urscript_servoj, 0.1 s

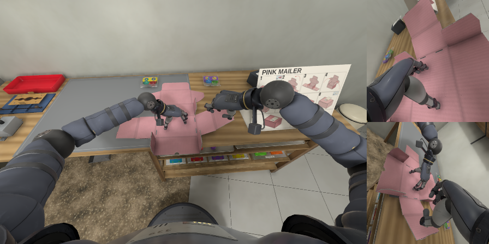R joints 43 54 -40 127 66 -65 -12, 476 -149 172, 31 0 -95, 41 90 13, 20, tips 16 23 106, 17 71 107, 6 44 74, -10 40 65, -21 39 59. L joints 58 29 -73 87 74 -52 -19, 549 25 15, 2 -1 -100, -37 93 -2, 95, tips 14 9 124, 21 -99 126, 4 -104 124, -12 -101 121, -28 -99 105. Torso joints 636. Base. Head -2 52. Camera 122 -2 580, 62 -2 -79, -3 -100 0
servoj([0.7480, 0.9486, -0.6967, 2.2202, 1.1472, -1.1423, -0.2080]) # right
rq_move(203) # right
set_thumb([0.016, 0.023, 0.106]) # right
set_index([0.017, 0.071, 0.107]) # right
set_middle([0.006, 0.044, 0.074]) # right
set_ring([-0.010, 0.040, 0.065]) # right
set_little([-0.021, 0.039, 0.059]) # right
servoj([1.0177, 0.5096, -1.2790, 1.5118, 1.2872, -0.9041, -0.3295]) # left
rq_move(2) # left
set_thumb([0.014, 0.009, 0.124]) # left
set_index([0.021, -0.099, 0.126]) # left
set_middle([0.004, -0.104, 0.124]) # left
set_ring([-0.012, -0.101, 0.121]) # left
set_little([-0.028, -0.099, 0.105]) # left
set_torso([0.636])
set_base([0.000, 0.000, 0.0000])
set_head([-0.0295, 0.9085])

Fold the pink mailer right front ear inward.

servoj([0.7314, 0.9552, -0.7596, 2.2850, 1.2518, -1.1792, -0.3706]) # right
rq_move(205) # right
set_index([0.017, 0.069, 0.106]) # right
set_ring([-0.010, 0.040, 0.066]) # right
set_little([-0.021, 0.039, 0.060]) # right
servoj([1.0076, 0.5007, -1.2893, 1.4886, 1.2904, -0.9054, -0.3419]) # left
rq_move(42) # left
set_thumb([0.015, 0.006, 0.124]) # left
set_middle([0.004, -0.101, 0.125]) # left
set_little([-0.027, -0.101, 0.104]) # left
set_base([0.000, 0.000, -0.0003])
